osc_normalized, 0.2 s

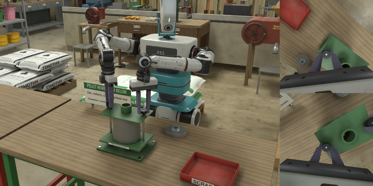R 565 -86 234, 0 0 -100, 57 82 0, 34. L 554 110 232, 0 -1 -100, 75 -66 0, 34. Base. Camera 1768 793 879, -80 -47 -37, -50 87 -1

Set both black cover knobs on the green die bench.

[-0.001, -0.001, 0.006, 0.001, 0.000, 0.682, 0.62, 0.000, 0.000, 0.000, 0.000, 0.000, 0.683, 1.00, 0.000, 0.000, 0.000]
